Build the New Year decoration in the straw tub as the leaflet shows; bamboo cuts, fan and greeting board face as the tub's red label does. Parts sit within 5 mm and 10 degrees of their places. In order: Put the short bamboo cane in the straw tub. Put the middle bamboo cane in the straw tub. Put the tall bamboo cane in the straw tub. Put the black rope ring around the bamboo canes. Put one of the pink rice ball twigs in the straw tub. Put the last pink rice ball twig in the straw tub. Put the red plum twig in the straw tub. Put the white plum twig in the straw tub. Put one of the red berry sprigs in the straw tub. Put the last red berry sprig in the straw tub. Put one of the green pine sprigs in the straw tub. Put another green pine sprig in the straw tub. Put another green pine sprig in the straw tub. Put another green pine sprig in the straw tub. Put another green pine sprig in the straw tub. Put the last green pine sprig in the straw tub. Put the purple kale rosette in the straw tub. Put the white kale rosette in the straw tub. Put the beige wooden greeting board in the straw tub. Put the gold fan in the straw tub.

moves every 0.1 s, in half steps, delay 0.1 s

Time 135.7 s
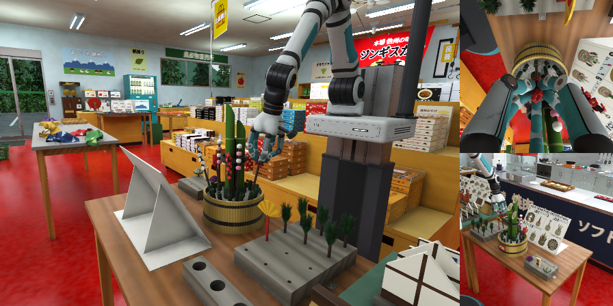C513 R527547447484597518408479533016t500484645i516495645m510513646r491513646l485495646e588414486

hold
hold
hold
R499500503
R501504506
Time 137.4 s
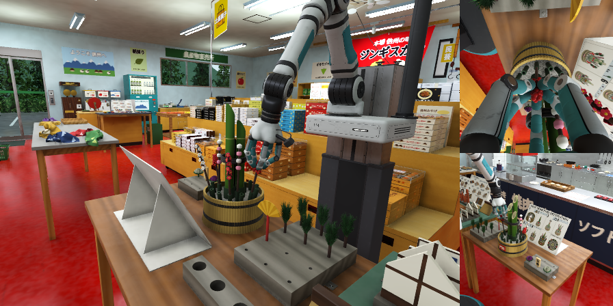C513 R525554449484597518408479533016t500484645i516495645m510513646r491513646l485495645e585417484

R498510505
R500508504
R500508504
R500508504
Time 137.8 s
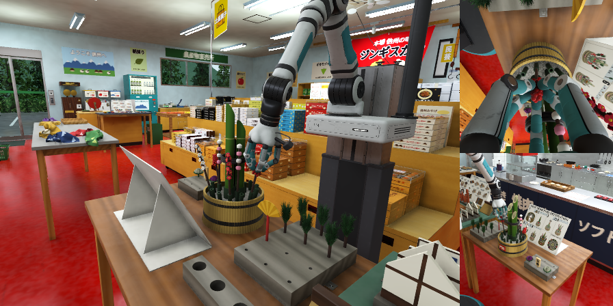C513 R525556449484597518408479533016t500484645i516495645m510513646r491513646l485495645e584418483

R498508505
R498508505
R499508503t501510494i487504493m491488492r509488492l513504492
R499506503t500502499i498501499m498498499r502498499l502501499
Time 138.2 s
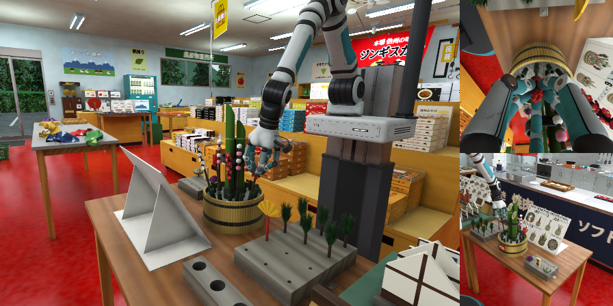C513 R525558450484597518408479533016t500484645i516495645m510513646r491513646l485495646e583419482

Rt500499500i501500500m500501500r500501500l499500500
hold
Rt500499499i500500499m500500499r500500499
Ri500500499m500500499r499500499l499500499
Rt500496499i503499499m502503499r498503499l496499499
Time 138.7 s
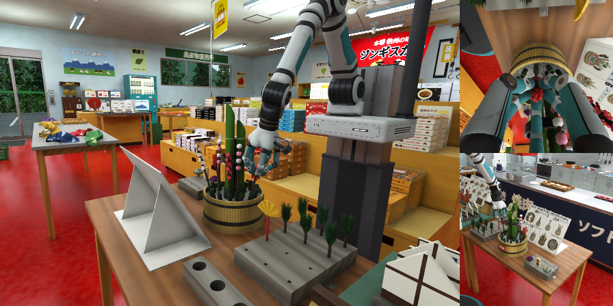C513 R524559450484597518408479533020t500482646i518494646m511515646r490514647l483495646e582419482

Rt500492501i508497500m505507500r494508500l491497500
Ri508497501r494508500l491497501
Ri505498501r496505501l494498501
Rm501502501
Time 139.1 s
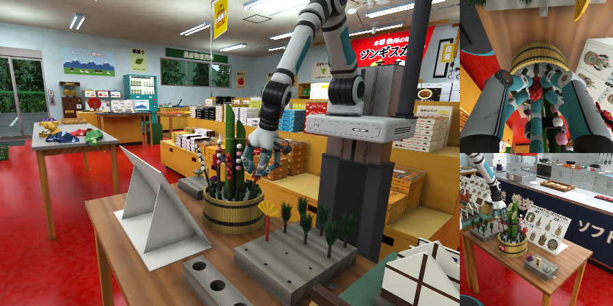C513 R524559450484597518408479533033t500475646i524492645m515520646r486520646l477493646e582419482

hold
R503492501
R505472498
R508456494
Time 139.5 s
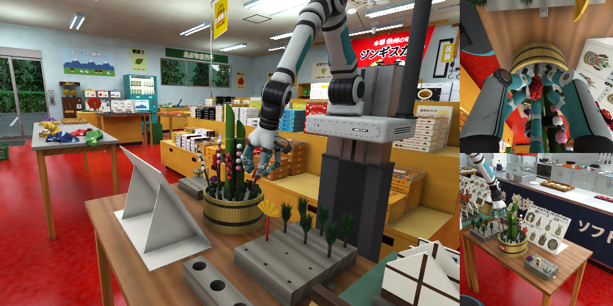C513 R525558449484597518408479533038t500473646i525491646m516522647r484522647l475492646e582419482

R515450489
R524458476497498497500t500497500i503499500m502503500r498503500l497499500
R539474456492498493500t500493500i507498500m504506500r496505500l494498500
R548498441488496488500t500492500i508498500m505506500r495506500l493497500
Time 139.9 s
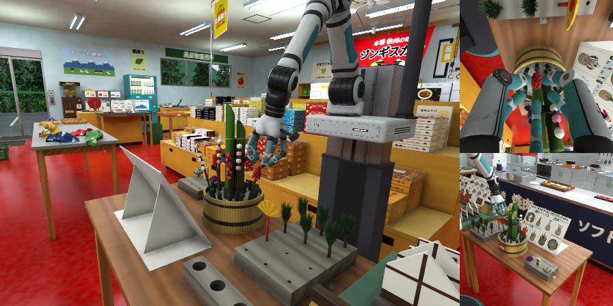C513 R529549445485598516408480533040t500472646i526491646m516523647r483523647l473492646e588415485

R552530435485496485500
R548552437484496483500i503499501r498503500
R542560446485496485500
R532556459486496489500
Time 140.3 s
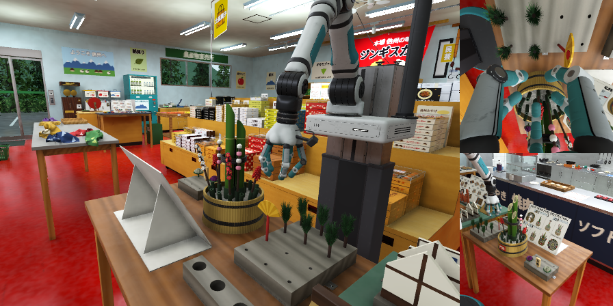C513 R540556430495600506405494531053t500465646i533489646m521528647r479528647l468489646e588417480

R520546476490498493500
R510534489
R505516498
hold
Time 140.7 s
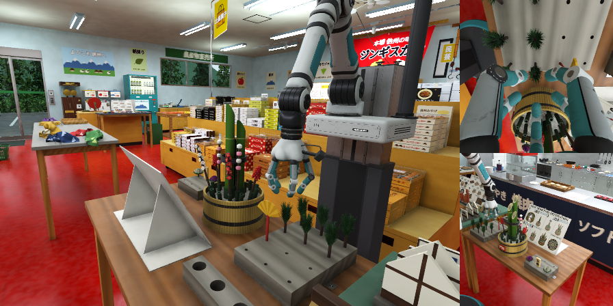C513 R544565425500600501405499530054t500465646i533489647m521528647r479528647l467489646e585422474

hold
R500498504499500498500
hold
hold
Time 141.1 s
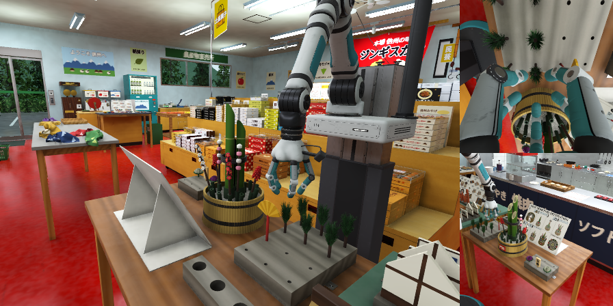C513 R544565425500600500405500530054t500465646i533489647m521528647r479528647l467489646e585423473

R503518503
R504536505
R504546505
R502546504t500501500i498501500m498499500r501498500l501501500
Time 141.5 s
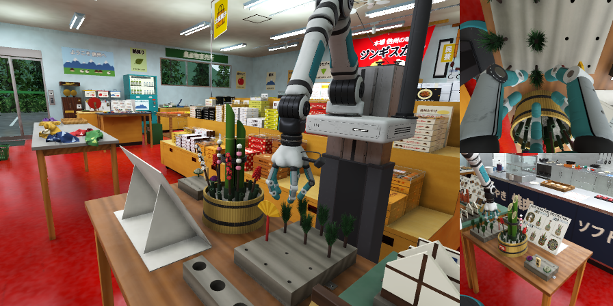C513 R545571425500600501405500530054t500465646i533489647m521528647r479528647l467489646e583425472

R501536502t500504500i495502500m497496500r503496500l504502500
R499524503i495502500m497496500
R502512504t500504501i495502500m497496500r503496500
R501502502t500504501i494502500m497496500r503496500l504501501
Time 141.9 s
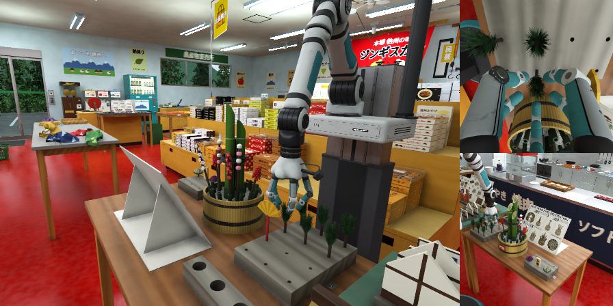C513 R545579425500600501405500530046t500468646i529491647m518525647r482525647l470490646e580430468

Rt500505500i494502500m497496500r503496500l504501501
Rt500506500i494502500m497496500r503496500l504501500
Ri499500500m497496500r501499500l501500500
Rt500510495i486504492m492489493r509488493l514505493
Rt500519489i473508483m484478484r517477484l527509484
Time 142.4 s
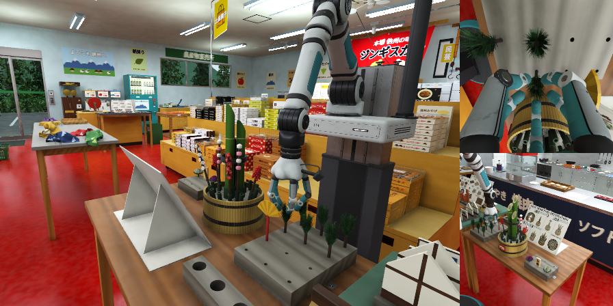C513 R545579425500600500405500530039t500473648i525492648m516522648r483523648l473491647e580430467

R499496503t500527483i464511474m479470474r522469474l536512475
R499478503t500525485i466511477m479472477r522470476
R501456502r521470476
R501444502l535511477
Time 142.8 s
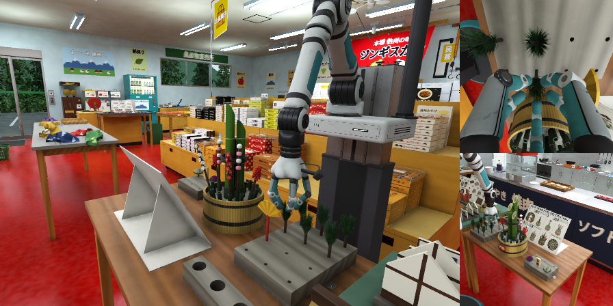C513 R545577425500600501405500530035t500475646i523493646m515519646r485522646l474492646e580429468

R500440504
R499438513501498502500
R497436528502498504500
R493434549504496509500
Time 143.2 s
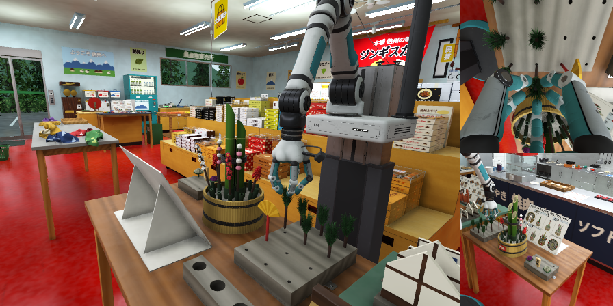C513 R545564426500600500405499530035t500475646i523493646m515519646r485522646l474492646e585422475

R489432568506496513500
R488434580508494512500i467510478m478474478r519469476l534512477
R487438583508494514500
R484448582507494516500
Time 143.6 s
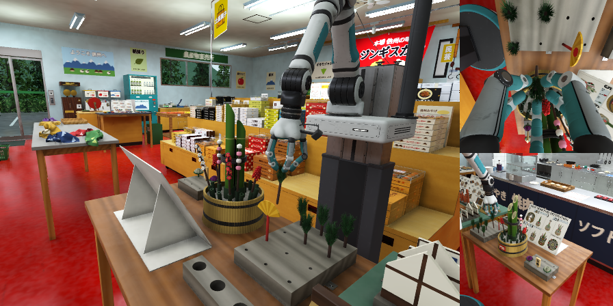C513 R542550439492600504404491526035t500475646i523493646m515519646r485522646l474492646e594412488

R480460577507494516500
R474482564508496512500
R471504548507498510500
R477522528503498507500
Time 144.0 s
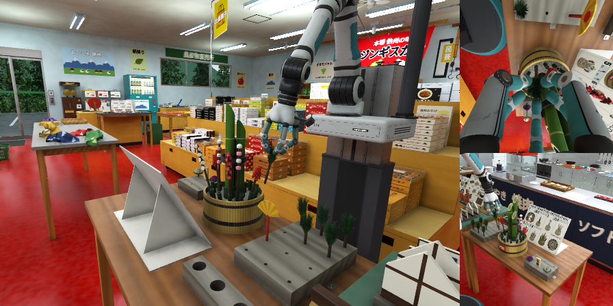C513 R538542455481598508405479522035t500475646i523494646m515520646r485522646l474492646e601406499

R488526512
R495518504
hold
hold
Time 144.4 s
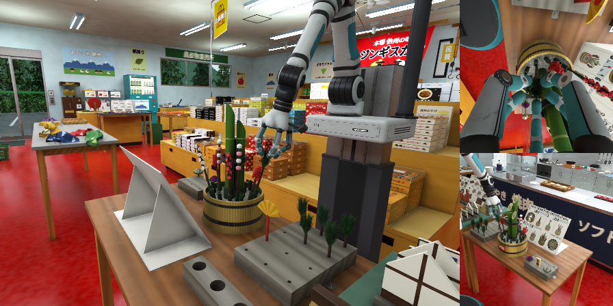C513 R534546459477597509405476521035t500475646i523494646m515520646r485522646l474492646e598408497

Ri468509479l534513477
R502498504
R504500505
R505500506m478474478r519468476
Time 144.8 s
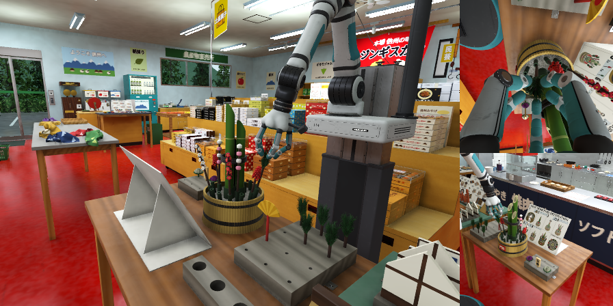C513 R534546459477597509405476521035t500475646i523494646m515520646r485522646l474492646e598408497

R502502505
R500504504
R499506503
R499508503
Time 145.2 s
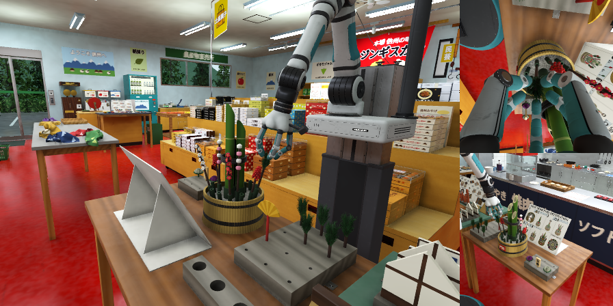C513 R535547459477597509405476521035t500475646i523494646m514520646r484522646l474492646e597408497

R497508503
R497508503
R497510503
R498510505
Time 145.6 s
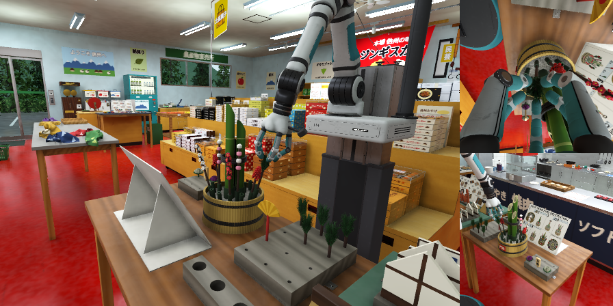C513 R534549459477597509405476521035t500475646i523494646m514520646r484522646l474492646e596409495

R498508505
R499508503i468508479m477475478
R497508503
R497508503
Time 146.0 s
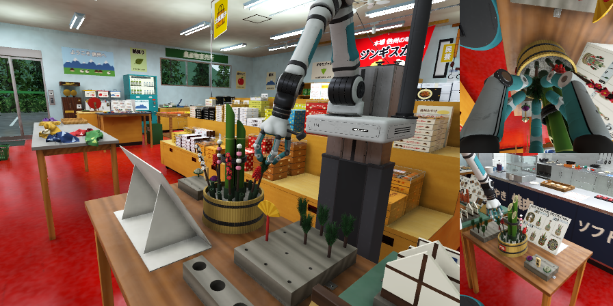C513 R534552460477597509405476521035t500475646i523494646m514520646r484522646l474492646e594410494

R497508503
R497508503
R498508505
R498508505
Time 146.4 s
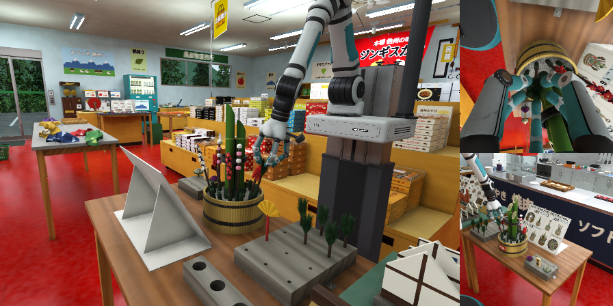C513 R533554460477597509405476520035t500475646i523494646m514520646r484522646l474492646e592410493

R499510503
R499510503i469507480l534514477
R497508503
R497506503t500518490i476506486m482480485r515475483l527511484
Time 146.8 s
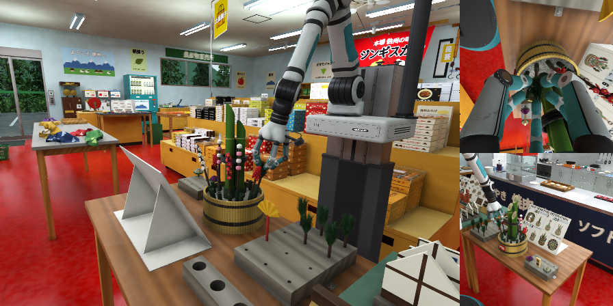C513 R532556460477597509405476521035t500475646i523494646m514520646r484522646l474492646e590412492

R499504503t500506497i491502496m494493496r506491496l510504496
R502502504t500499500i500501500m500500501r500500501l500499500
R502500504i501500500m500501500r500501500
Rl500500499
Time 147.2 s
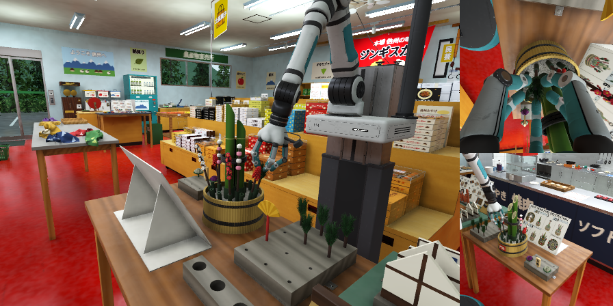C513 R532558460477597509405476521037t500473646i524493646m515521646r484522647l473491647e589412491

Rt500500499i500500499m500500499r500500499l500500499
Rt500498499i502499499m501502499r499501499l498500499
Rt500497499i503499499m502503499r498502499l497499499
R501496502t500497500i503499500r498502499
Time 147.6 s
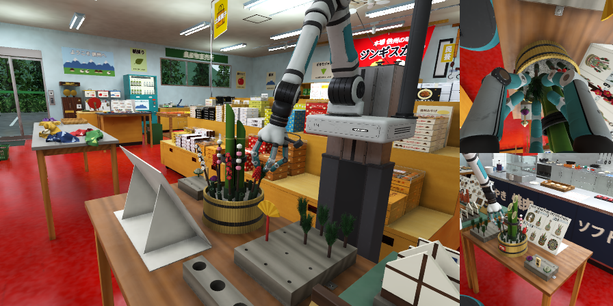C513 R532558460477597509405476521041t500471646i526493646m516523646r483524646l471490646e589412491

R504482500i503499500m502502500r499501500l499500500
R508464499t500499501i503498501l500500501
R513452499t500499501m501501501
R516450497m501501501
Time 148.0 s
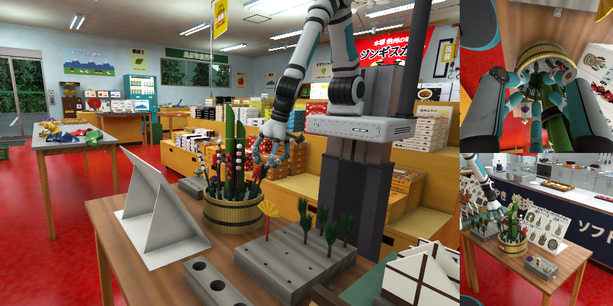C513 R533553459477597509405476520046t500469646i529491646m518525646r481526646l469490646e592410493

R530460484498502496500
R546474471496504491500t500498500i502499500m501502500r499502500l499500500
R557498457496504486500t500497500i504499500m502503500r498503500l498499500
R562524448493506484500t500497500
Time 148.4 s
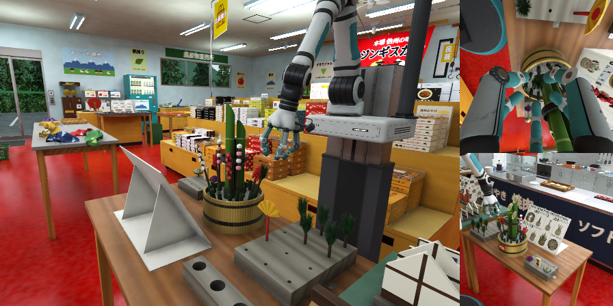C513 R541545454481598507405480523049t500468647i530490646m519526646r481526646l469490647e600407497

R562544443492508482500l498499500
R558556443492506482500
R550558451493506484500
R542554461492506486500
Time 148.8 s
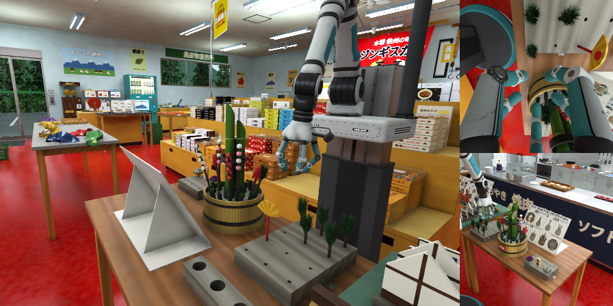C513 R555556442494600503404493528054t500465647i533489646m520528646r479528646l467489647e597410488

R526546475
R514536487496502495500
R507520497
hold
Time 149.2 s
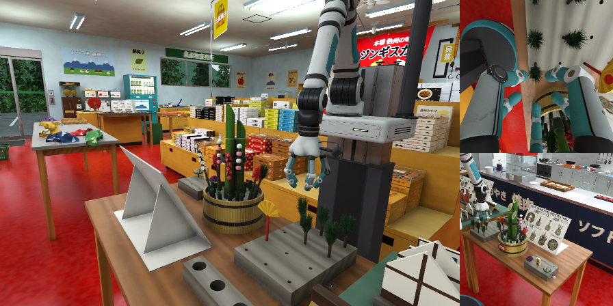C513 R560565436500600501405500531054t500465647i534489646m520529646r479528646l467489647e593416480

hold
hold
R500518504
R500538504
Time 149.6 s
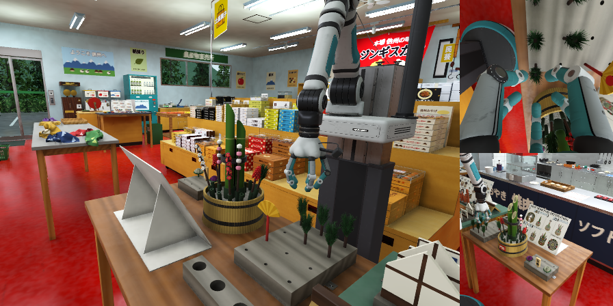C513 R560566436500600500405500531054t500465647i534489646m520529646r479528646l467489647e592416479

R502546504
R502546504t500502500i499500500m499499500r501499500l502501500
R502538504t500505500i496501500m498496500r502497500l505502500
R501526502
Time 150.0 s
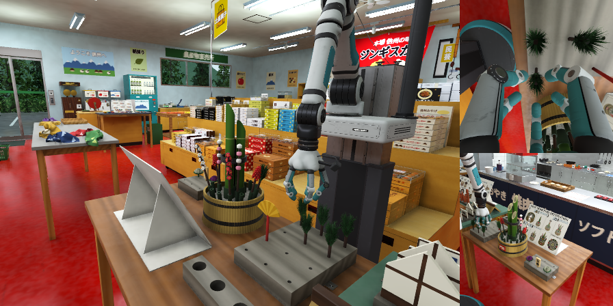C513 R561576437500600500405500531053t500466647i533489646m520528646r480528646l467489647e588421473

R501512502t500505500i496501500m497496500r502497500l505502500
Rt500505500i496501500m497496500r502497500l505502500
Rt500505500i496501500m497496500r502497500l505501500
Rt500505500i496501500m497496500r502497500l505501500
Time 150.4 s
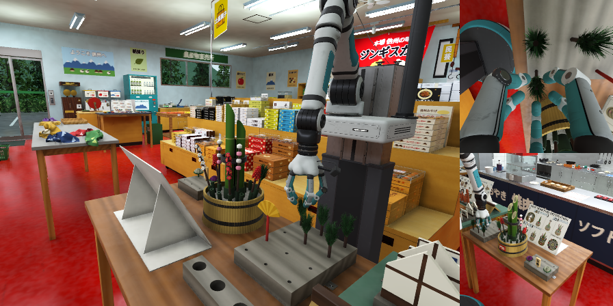C513 R561579437500600500405500531042t500472647i529491646m517524647r482525646l473492647e586424471

R499498503t500501500i496501501m500500499r503497501l501500500
Rt500500499i496501500m500500499r503496500
Rt500506498i495502498m495493497r503495498l508502497
R501496502t500516493i482506490m486481490r511484490l522507489
R501478502t500525486i470510480m480472480r519475480l533511479
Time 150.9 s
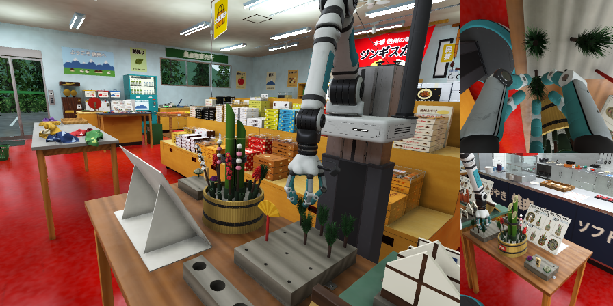C513 R560579437500600500405500531039t500473647i526491647m517523646r483523647l474492647e586424471

R501456502t500527484i467511477m478470476r521472477l535512475
R502444504m478470476l534511476
R499440503t500525485
R489438500502498499500
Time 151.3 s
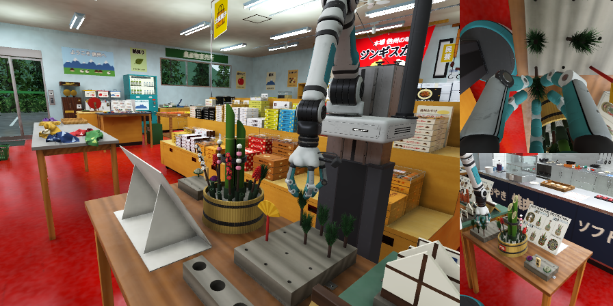C513 R561571437500600500405500531036t500476646i524492646m517522646r484521646l477493646e590419476

R474440501504496500500
R448442497507492501500
R427444493510488502500
R413448493510488502500
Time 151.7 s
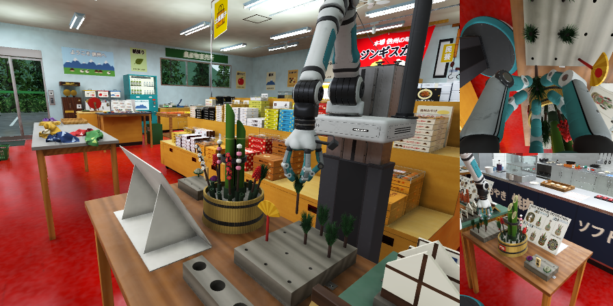C513 R554558436499600503404499527036t500476646i524492646m517522646r484521646l477493646e593414483

R410452494511488504500
R409454497513488505500
R410456499513488505500
R412462504512488503500
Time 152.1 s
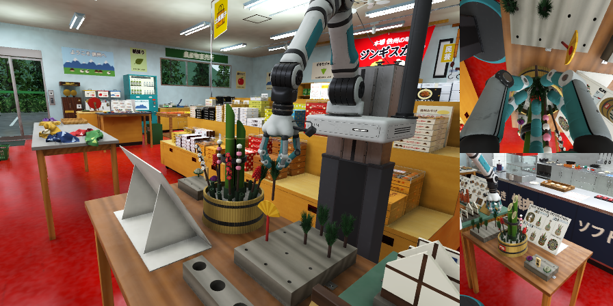C513 R535547435496599511402495518036t500476646i524492646m517522646r484521646l477493646e588416483

R419470515514488502500
R439488525514490502500i469512478m477470476l533511477
R458508530512494501500
R479522522
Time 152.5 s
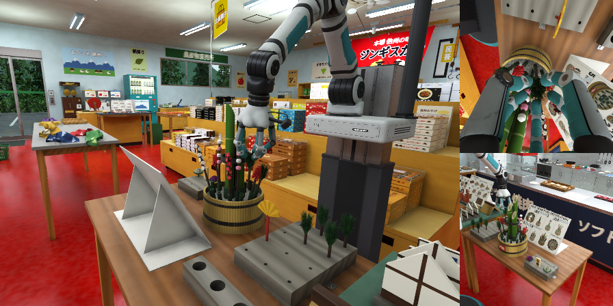C513 R517541437494598521401492509036t500476646i524492646m516522646r484521646l477493646e582420481

R493526514
R500518509
hold
hold
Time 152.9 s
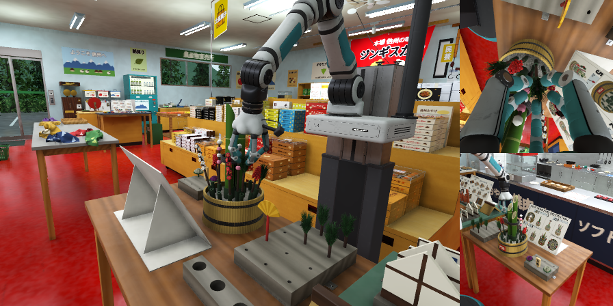C513 R514546440493597523401492507036t500477646i524492646m516522646r484521646l477493646e578423480

hold
R501500502500498500500
R500502504
R501506506500500500500t500524486i469512478r521472477
R501508506
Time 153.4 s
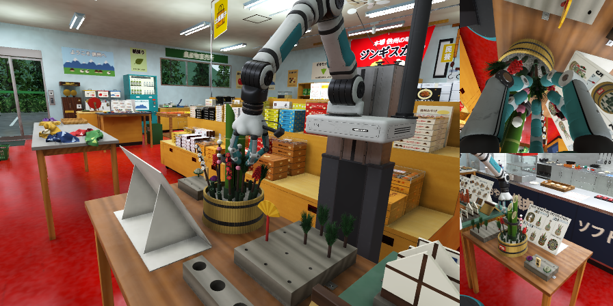C513 R514547440493597523401491507036t500477646i524492646m516522646r484521646l477493646e578423479

R500508504
R500508504
R500508504
R501508506
